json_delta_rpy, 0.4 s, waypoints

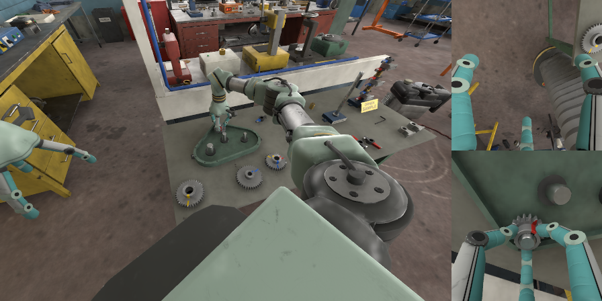R 583 -449 53, 1 0 -100, 37 93 0, 30, tips 0 -22 146, 21 11 146, -20 12 146. L 494 122 280, 0 0 -100, 0 -100 0, 142, tips 0 82 147, 71 -41 147, -71 -41 147. Base. Head -41 50. Camera 83 -51 609, 49 -43 -76, -66 -75 0

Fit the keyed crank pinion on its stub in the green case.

{"right": {"position": {"x": -0.3, "y": -0.3, "z": 3.4}, "rotation": {"roll": 0.0, "pitch": 0.3, "yaw": 0.1}, "grip": 0.24, "thumb": {"thumb_x": 0.0, "thumb_y": -2.9, "thumb_z": 0.2}, "index": {"index_x": 1.4, "index_y": 1.0, "index_z": 0.2}, "middle": {"middle_x": -2.3, "middle_y": 0.9, "middle_z": 0.3}}, "left": {"position": {"x": 1.0, "y": -0.6, "z": -0.4}}, "base": {"forward": 0.4, "left": 0.2, "turn_left": 0.0}}
